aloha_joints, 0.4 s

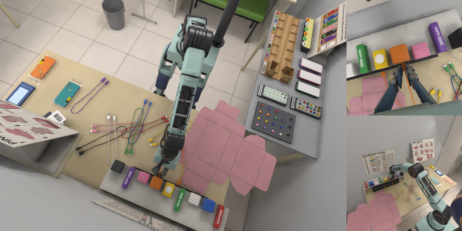R joints -12 49 -3 77 -4 35 15, 713 100 145, 34 -2 -94, -3 -100 1, 13. Torso joints 380. Base. Camera 819 102 1105, -38 -4 -92, -34 93 10
[-0.212, 0.857, -0.057, 1.339, -0.064, 0.612, 0.261, 0.10, 0.380, 0.000, 0.000, 0.000]

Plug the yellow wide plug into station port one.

[-0.216, 0.841, -0.058, 1.360, -0.064, 0.607, 0.264, 0.16, 0.380, 0.000, 0.000, 0.000]
